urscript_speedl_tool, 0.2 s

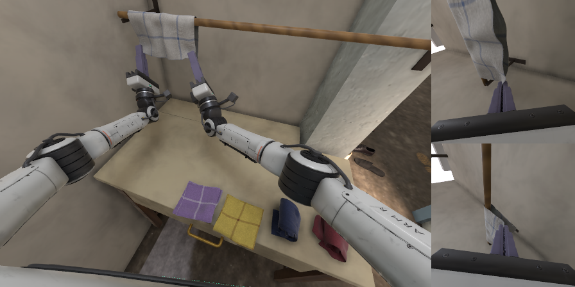R -79 221 590, -31 -53 79, 23 76 60, 2. L -287 228 677, -15 -58 80, 23 77 60, 2. Base. Head 6 49. Camera 1356, 0 75 66, 100 0 0

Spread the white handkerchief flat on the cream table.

speedl(in_tool([0.000, 0.000, 0.000, 0.00, 0.00, 0.00]), a=5) # right
rq_move(255) # right
speedl(in_tool([0.000, 0.000, 0.000, 0.00, 0.00, 0.00]), a=5) # left
rq_move(255) # left
set_base([0.000, 0.000, 0.00])
set_head([0.00, 0.00])
